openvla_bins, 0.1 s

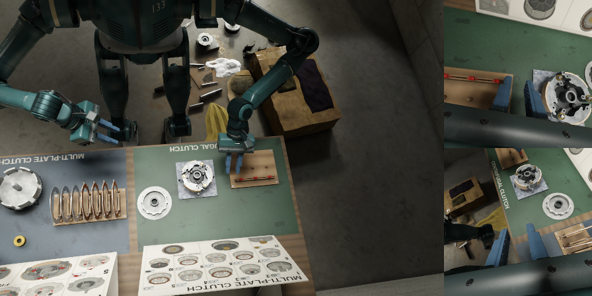R -313 -36 1069, 57 32 76, -1 93 -38, 29. L 35 69 1201, -9 88 46, -99 -3 -14, 22. Base. Camera 2036, 13 -37 -92

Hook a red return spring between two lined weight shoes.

128 128 128 128 128 128 67 136 132 134 129 125 123 51 128 128 128
